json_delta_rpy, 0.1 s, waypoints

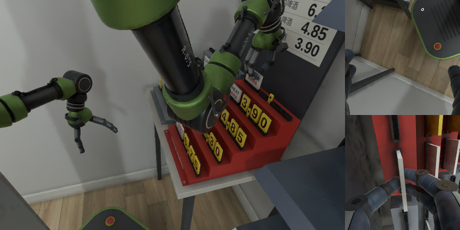R 595 -285 241, -6 6 -100, -75 66 8, 0, tips 0 -9 145, 12 8 147, -12 8 147. L 241 164 -27, 14 -44 -89, -83 43 -35, 126, tips 0 75 145, 12 -74 147, -12 -74 147. Base. Camera -70 -391 549, 65 43 -62, 55 -83 1

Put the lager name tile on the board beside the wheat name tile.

{"right": {"position": {"x": 0.1, "y": 0.0, "z": -1.9}, "thumb": {"thumb_x": 0.0, "thumb_y": 14.4, "thumb_z": -6.9}, "index": {"index_x": 0.0, "index_y": -11.3, "index_z": -5.3}, "middle": {"middle_x": 0.0, "middle_y": -11.3, "middle_z": -5.2}}, "left": {"position": {"x": 0.1, "y": -0.2, "z": 0.0}}}
